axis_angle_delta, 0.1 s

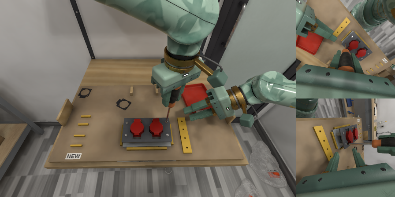R 401 -141 121, -1 82 -57, -1 57 82, 42. L 397 -66 205, 1 1 -100, -52 85 0, 30. Base. Head 0 50. Camera 151 0 500, 64 0 -77, 0 -100 0

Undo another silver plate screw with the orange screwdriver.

right position: 0.0 0.0 0.0
left position: -0.1 0.2 1.3; rotation: -0.01 0.00 -1.00 11.6; gripper: 0.0
base: 0.0 0.0 0.0
